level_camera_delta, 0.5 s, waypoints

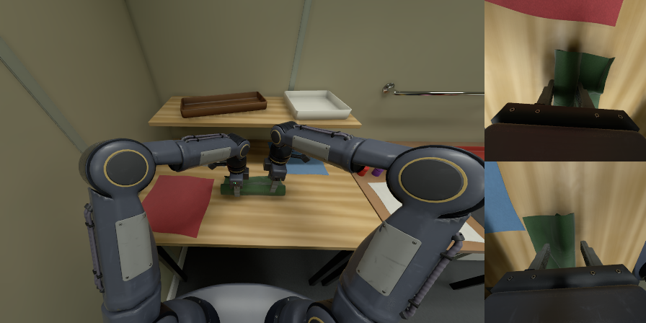R 116 488 415, -6 100 0, -3 0 -100, 60. L -21 534 418, 0 100 0, 3 0 100, 40. Base. Head 0 42. Camera 549, 0 67 74, 100 0 0

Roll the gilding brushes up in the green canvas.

R492523499500500493494 L500501500500500500497 B500500500 E500500
